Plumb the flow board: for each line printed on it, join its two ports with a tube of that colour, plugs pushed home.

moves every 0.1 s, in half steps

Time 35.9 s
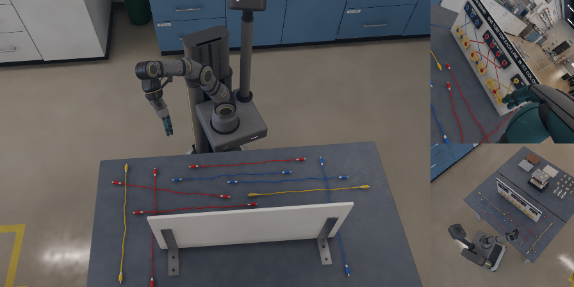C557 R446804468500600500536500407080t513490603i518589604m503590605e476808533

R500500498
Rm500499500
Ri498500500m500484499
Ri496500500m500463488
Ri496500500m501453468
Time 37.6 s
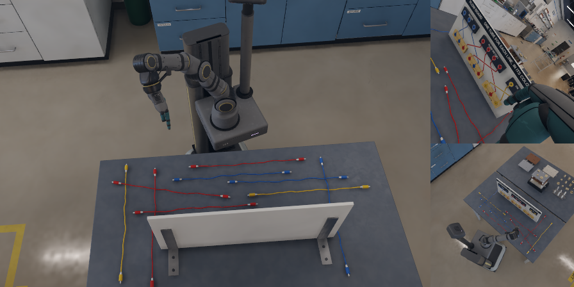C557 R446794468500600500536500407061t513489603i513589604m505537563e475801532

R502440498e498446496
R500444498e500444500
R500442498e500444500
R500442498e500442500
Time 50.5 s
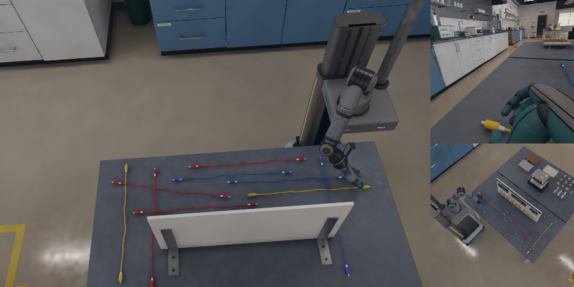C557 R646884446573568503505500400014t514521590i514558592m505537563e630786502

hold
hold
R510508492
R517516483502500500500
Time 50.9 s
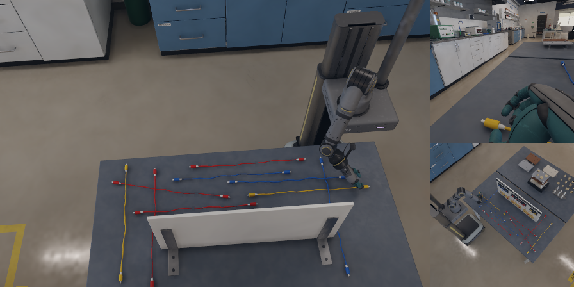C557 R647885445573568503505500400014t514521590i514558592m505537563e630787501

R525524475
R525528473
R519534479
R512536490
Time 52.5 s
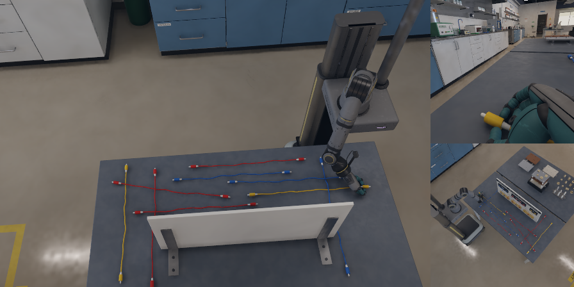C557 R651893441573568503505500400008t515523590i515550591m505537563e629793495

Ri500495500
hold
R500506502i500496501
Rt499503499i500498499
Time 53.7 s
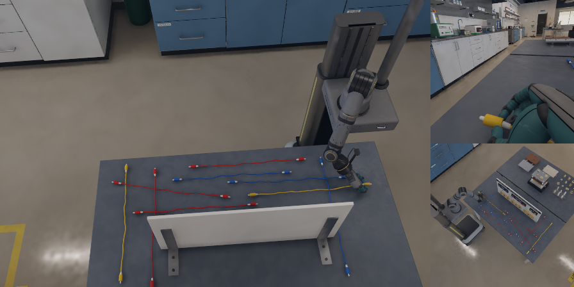C557 R651887441573568504505500400004t515526590i516546592m505538561e630790498

R500390500t500507497i501492496
R500386500t501509496i502491495
R500384500t501511495i502489494m500500497
R500402500t501513494i502487492
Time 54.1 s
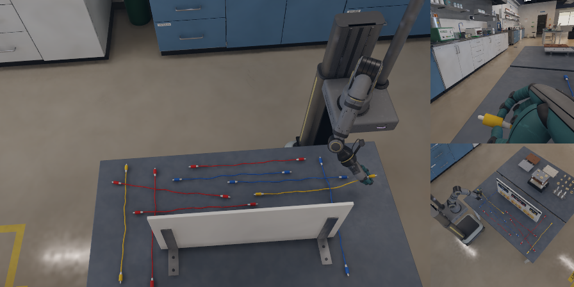C557 R651869441573568504505500400004t514526590i517546592m505538557e636780508

R500436500t502514493i501486491m500500498
Rt502516492i502485490m500500498
Rt502514493i503486491m500500498
Rt501510496i502490494m500500498
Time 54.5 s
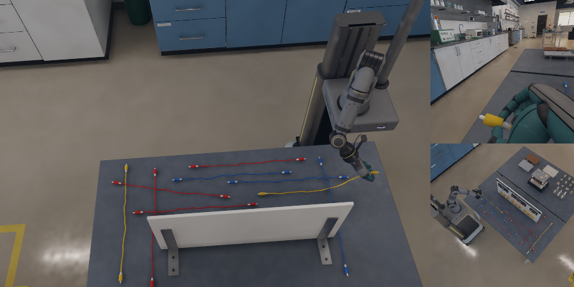C557 R651863441573568504505501400004t514526590i516546592m505538555e639776513

Rt501508497i502491496m500500498
hold
Rm500500498
Ri498491494
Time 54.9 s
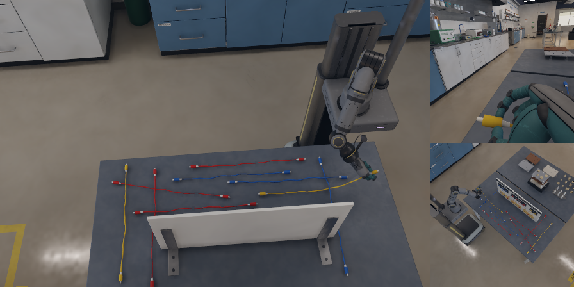C557 R651863441573568504505501400004t514526591i520546593m505538553e639776513

hold
hold
B500497500
B499491500
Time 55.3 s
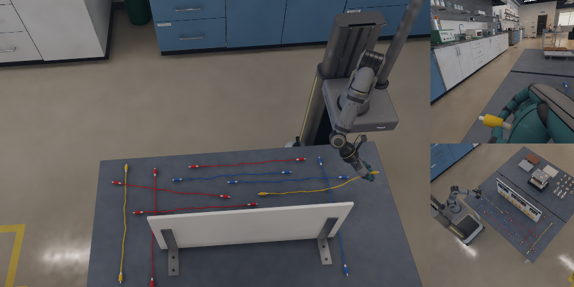C557 R651863441573568504505501400004t514526591i515546593m505538552e638776513

B499484500
B499476499
B498469499
B498463499
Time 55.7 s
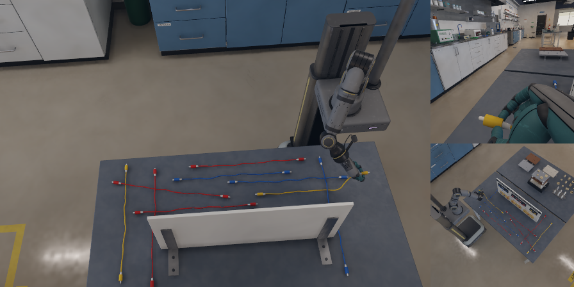C557 R639863441573568504505501400004t514526591i515546593m505538552e629776513

B497457500
B497452499
B497446499
B497441499
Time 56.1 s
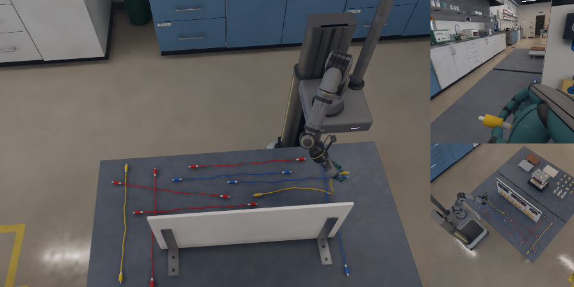C557 R618863441573568503504500400004t514526591i515546593m505538552e609776513

B496437499
B495434499
B495431499
B496428499
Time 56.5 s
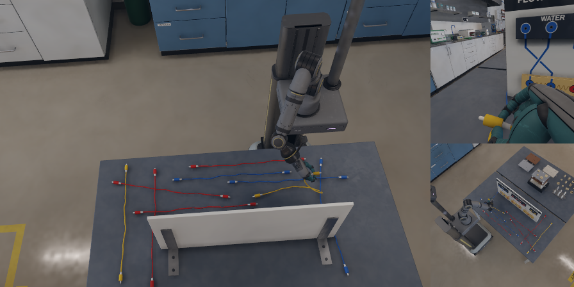C557 R589863441573568503504500400004t514526591i515546593m505538552e580776513

B496427498
B496426498
B495426499
B495426499
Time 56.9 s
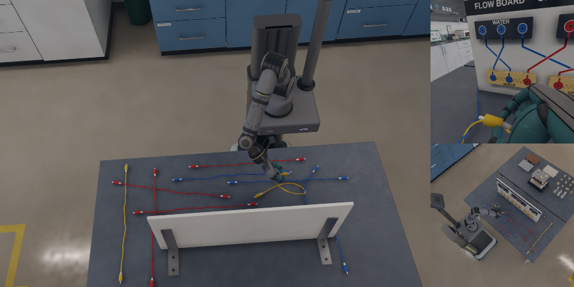C557 R557863441573568503504501400004t514526591i515546593m505538552e549776513

B495428499
B496430499
B496432499
B496435498
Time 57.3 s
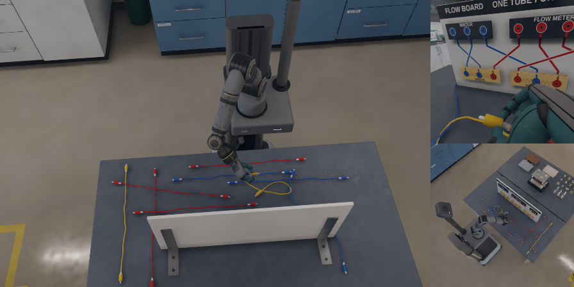C557 R526863442573568503503501400004t514526591i515546593m505538552e519776513

B496439499
B497444499
B497449499
R502500500500500502500 B497455499
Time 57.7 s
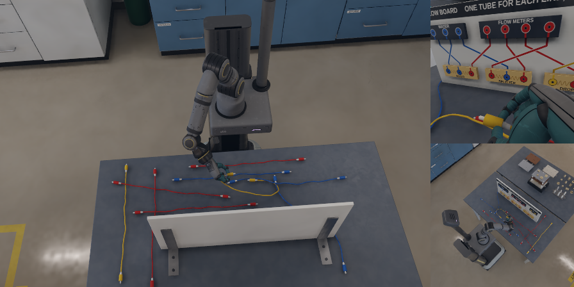C557 R503863442573568502503501400004t514526591i515546593m505538552e494776514

B497460499
B498467499
B499473500
B499480500
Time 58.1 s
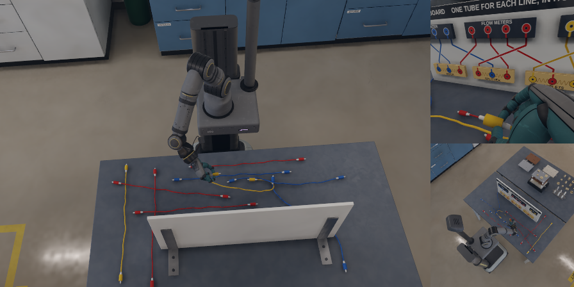C557 R489863442573568502503500400004t514526591i515546593m505538552e479776514

B499487500
hold
hold
hold
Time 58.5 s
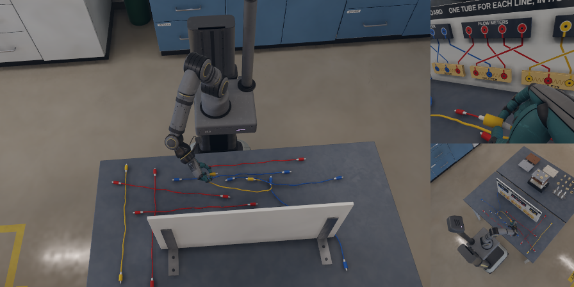C557 R487863442573568502503500400004t514526591i515546593m505538552e476776514

hold
hold
hold
hold
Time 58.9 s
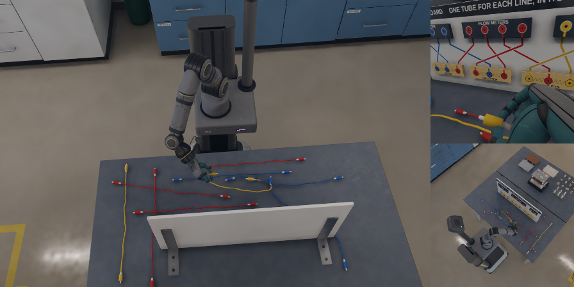C557 R487863442573568502503500400004t514526591i515546593m505538552e476776514

hold
R494496498506508502500
R486492495512516503500
R480488491520528505500
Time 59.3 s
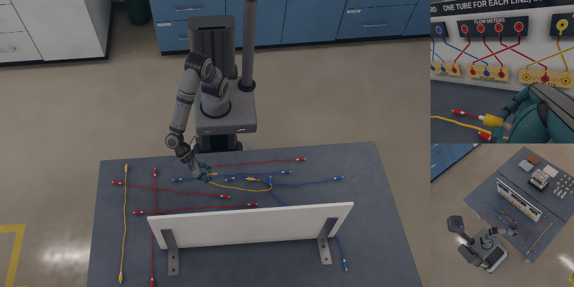C557 R486863442572569501498504400004t514526591i515546593m505538552e477776515

R473488487528540509500
R467488479533550513500
R461490474535556517500
R454490464531562521500
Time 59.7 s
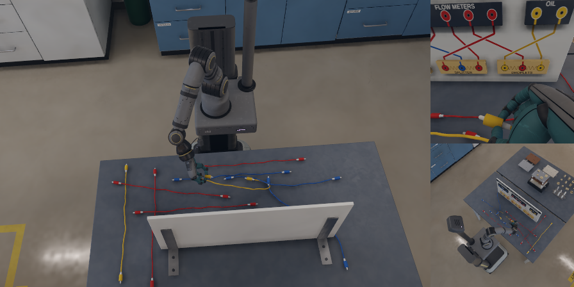C557 R481861439567574496472521406004t514526591i515546593m505538552e481773519

R450492456529564523500
R446494448523566525500t502509496i502489493
R441498440517568527500t502511495i502488492
R439502433507568528500t502512495i502487491
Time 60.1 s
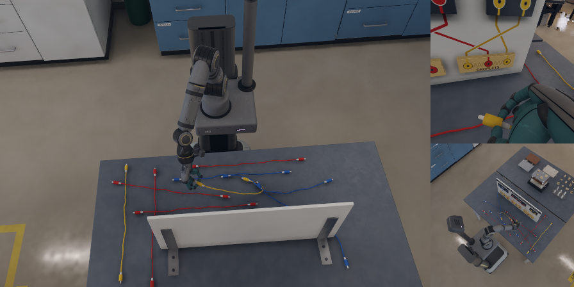C557 R472861431553583485438526426004t515526591i517546593m505538552e485772520

R439508427499570528500t502514494i502485490
R443514422491570526500t502515493i502484489
R447520420485568525500t503516492i503484488
R450524418479568523500
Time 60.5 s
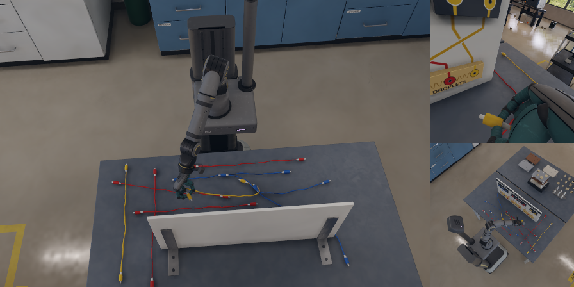C557 R462864418532588466412514454004t515526591i516546592m505538552e494777510

R454526418473566519500t502516492
R463530420469566515500
R471532421466562511500
R477538421468552507500
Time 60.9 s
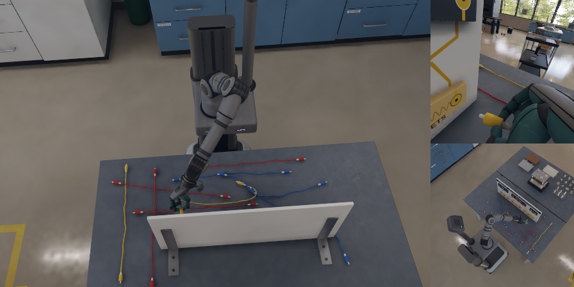C557 R455869405510583445401502486004t516526591i516546592m505538552e512792496

R483544423472538505500
R489546430480522503500
R494544442
R496530462
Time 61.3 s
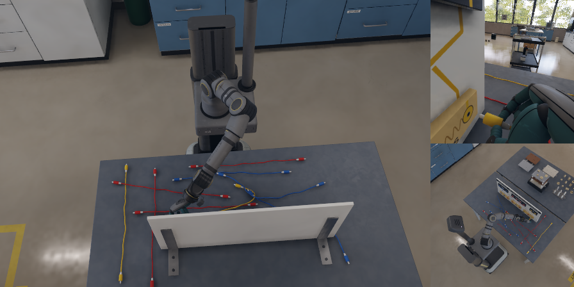C557 R453875394501577436400500498004t516526591i516546592m505538552e519811488

R497518480
Rt501514493i503486490
Rt500510496i502490493
Rt500508497i502491495
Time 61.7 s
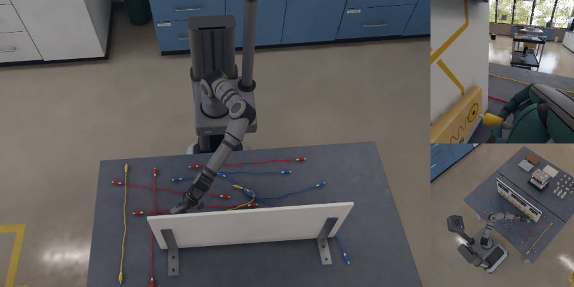C557 R453877392501577436400500498004t515526591i516546592m505538552e519814486

hold
hold
hold
hold
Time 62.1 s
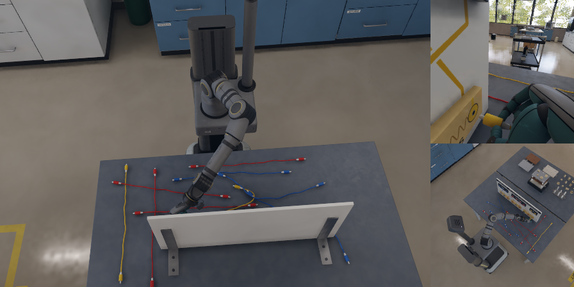C557 R453877392501577436400500498004t515525591i515546593m505538552e519814486

hold
hold
R498496494500496498500
R497494488500492498500
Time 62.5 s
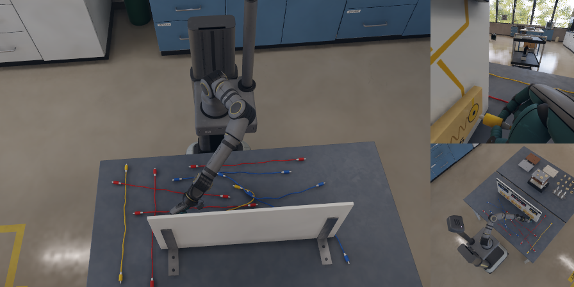C557 R453877392502577436400500498004t515525591i515546593m505538552e518814486

R497494484
R497496484
R499498486498500500500
R501498488498502500500
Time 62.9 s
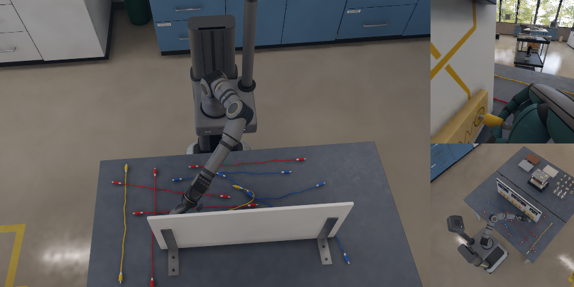C557 R453876389503576436400500495004t515525591i515546593m505538552e516813485

hold
R502500494498502500500t500509496i502489493
Rt501511496i503488492
Rt501512495i503486491
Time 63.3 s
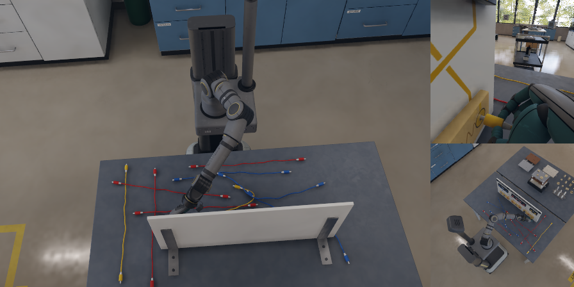C557 R453876389503576435400500497004t514526591i516546592m505538552e516815485

Rt502514494i503485490
Rt502515493i504484489
Rt502516492i504484488
Rt502518490i504482486m500499501
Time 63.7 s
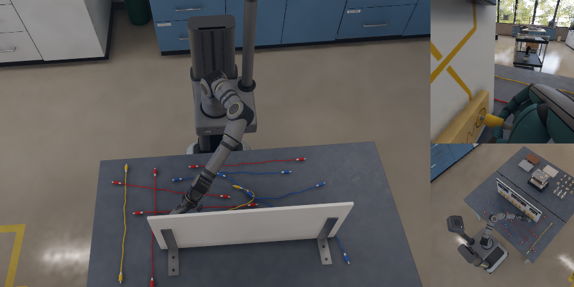C557 R453876389502576435400500497004t514526590i516546592m505538552e517815485

R502500494498504500500t504527483i506476477
R504500492496508500500t505530478i507474472
R505498488494514500500i508473472
R507498486492516500500
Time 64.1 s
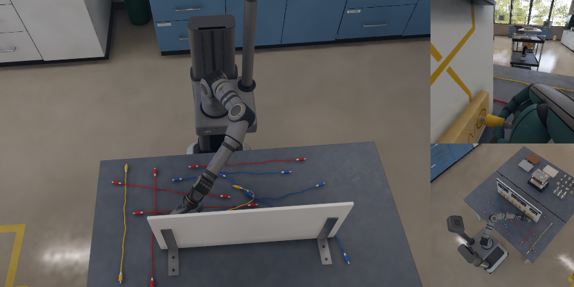C557 R453876389499575433400500502002t512527590i515546592m505537553e518817485

R507498484492516500500t507529478
R507498482492514500500
R507498482492510500500
Rt509529477
